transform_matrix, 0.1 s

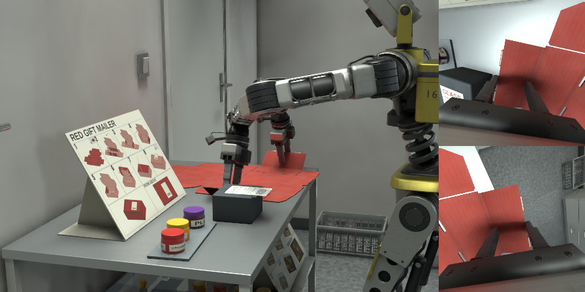R 504 -223 866, 3 -35 -94, 6 -93 35, 56. L 471 248 865, -2 36 -93, 7 -93 -36, 57. Base. Camera -383 1810 1355, 49 -85 -20, -87 -49 -2
right matrix: 0.998 0.064 0.029 0.504 0.070 -0.933 -0.353 -0.223 0.005 0.354 -0.935 0.866; gripper: 0.056
left matrix: 0.998 0.066 -0.021 0.471 0.070 -0.930 0.361 0.248 0.005 -0.362 -0.932 0.865; gripper: 0.057
base: 0.000 0.000 0.000

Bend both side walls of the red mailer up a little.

right matrix: 0.999 0.031 0.018 0.476 0.036 -0.894 -0.446 -0.218 0.002 0.446 -0.895 0.870; gripper: 0.055
left matrix: 0.999 0.032 -0.015 0.460 0.035 -0.894 0.447 0.232 0.001 -0.447 -0.894 0.870; gripper: 0.055
